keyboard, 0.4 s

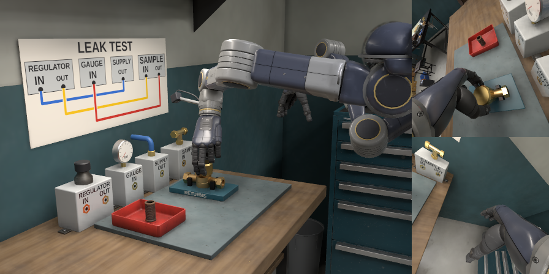R 283 242 1351, 0 100 0, -64 0 77, 96, tips 15 -12 123, 21 106 124, 4 106 125, -13 107 122, -28 104 102. L -13 337 1120, 4 98 21, 20 -21 96, 47, tips 15 -13 124, 23 -75 125, 7 -75 126, -10 -40 66, -21 -40 59. Base. Camera 427, 0 22 98, 100 2 0

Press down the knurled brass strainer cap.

L> a1 w1 e31 x17 thumb 0 -14 -3 index -1 8 -1 middle 0 8 -2 ring 0 0 -4 little 0 0 -3
